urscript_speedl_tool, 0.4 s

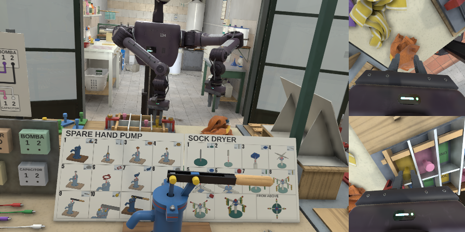R -47 560 1459, 0 100 0, -98 0 17, 20. L 257 469 1524, 0 100 0, -70 0 71, 38. Base. Camera 664, 3 34 94, 100 -8 0

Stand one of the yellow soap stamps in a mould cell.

speedl(in_tool([-0.001, -0.001, 0.020, 0.00, -0.01, 0.00]), a=5) # right
rq_move(171) # right
speedl(in_tool([0.000, 0.000, 0.000, 0.00, 0.00, 0.00]), a=5) # left
rq_move(167) # left
set_base([0.000, 0.000, 0.000])
